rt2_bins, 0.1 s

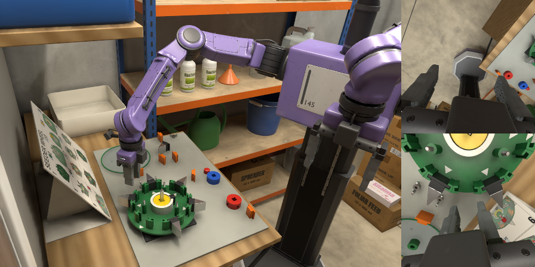R 556 -431 113, 1 -1 -100, 94 33 1, 31. L 526 125 422, 0 0 -100, 0 -100 0, 94. Base. Camera 1067 184 770, -70 -49 -52, -61 79 7

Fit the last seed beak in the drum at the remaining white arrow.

0 109 119 127 127 128 96 163 128 128 128 128 128 128 0 128 128 128
